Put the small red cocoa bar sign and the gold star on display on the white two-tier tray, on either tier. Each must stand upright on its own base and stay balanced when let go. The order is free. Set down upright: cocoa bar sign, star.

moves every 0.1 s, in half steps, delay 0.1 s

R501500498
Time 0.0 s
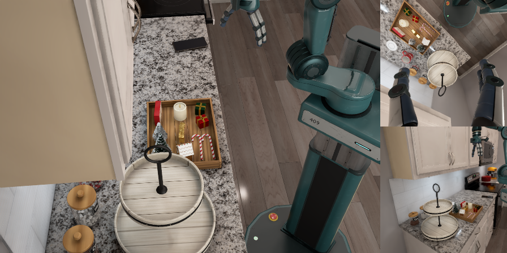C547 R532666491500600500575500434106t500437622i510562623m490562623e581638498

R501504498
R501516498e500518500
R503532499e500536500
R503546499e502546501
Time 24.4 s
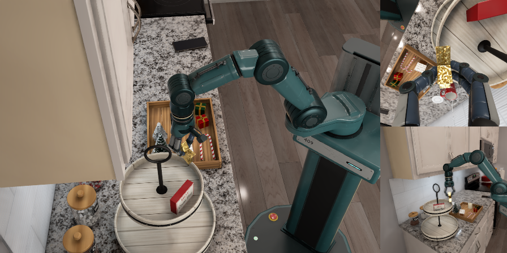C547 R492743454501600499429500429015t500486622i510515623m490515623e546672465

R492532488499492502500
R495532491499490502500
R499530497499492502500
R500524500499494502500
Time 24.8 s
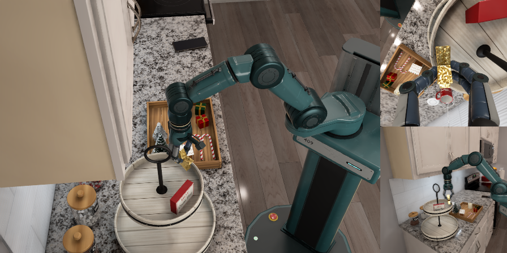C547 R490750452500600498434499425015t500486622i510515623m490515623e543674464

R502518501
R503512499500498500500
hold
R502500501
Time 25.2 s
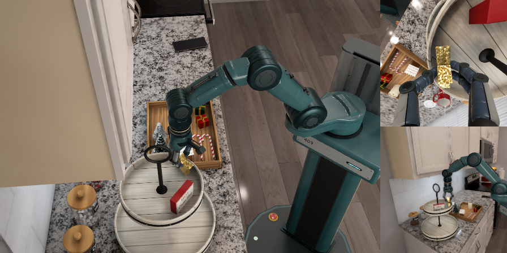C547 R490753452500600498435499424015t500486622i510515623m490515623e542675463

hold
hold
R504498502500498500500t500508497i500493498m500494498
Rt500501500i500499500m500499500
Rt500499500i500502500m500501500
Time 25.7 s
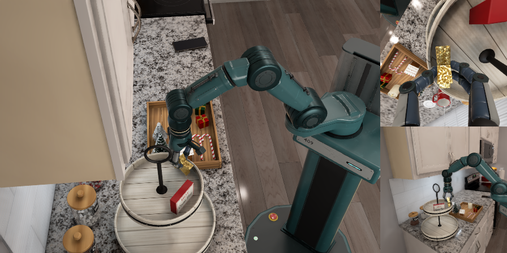C547 R490753452500600498436499424015t500486622i510515623m490515623e542675463

R502494501t500498500i500503500m500503500
R502482501t500497500i500504500m500504500
R502466501499502502500t500491500i500507500m500508500
R506450502t500484500i500515500m500515500
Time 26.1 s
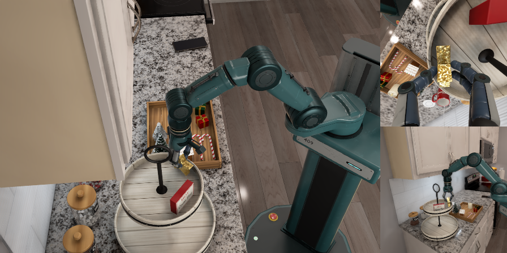C547 R490751452500600498436499424022t500482622i510519623m490519623e543674464

R511440505t500483500i500516500m500516500
R532446516
R558460528m500506500
R568474535
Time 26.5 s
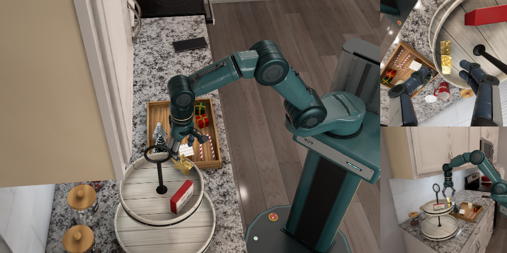C547 R496739455499600498435498424056t500465622i510535624m490535623e552668466

R568482535
R559488531t500499500
R550492525
R539492521
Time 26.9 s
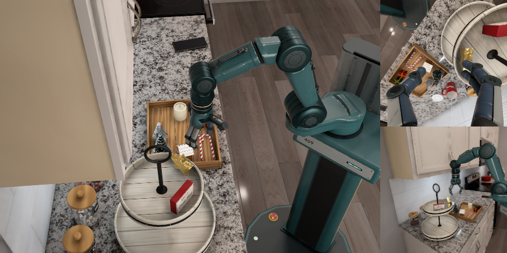C547 R507736461499600498435498424057t500464622i510536623m490535623e563663469

R530494517
R520496510
hold
hold
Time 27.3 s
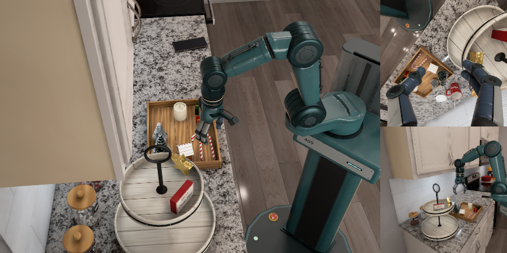C547 R512735463499600498435498424058t500464622i510536623m490535623e568662470

hold
hold
hold
hold
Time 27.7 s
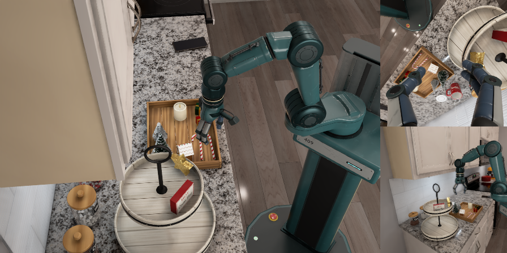C547 R512735463500600498435498424058t500464622i510536623m490535623e567662470

hold
hold
hold
hold
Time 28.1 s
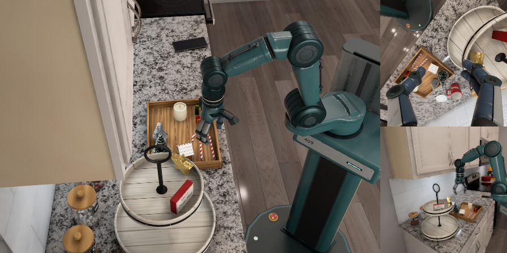C547 R512735463500600498435498424058t500464622i510536623m490535623e567662470

hold
hold
hold
hold
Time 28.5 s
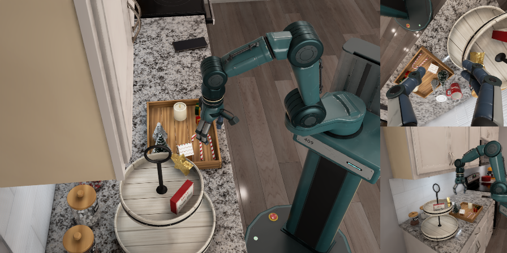C547 R512735463500600498435498424058t500464622i510536623m490535623e567662470

done
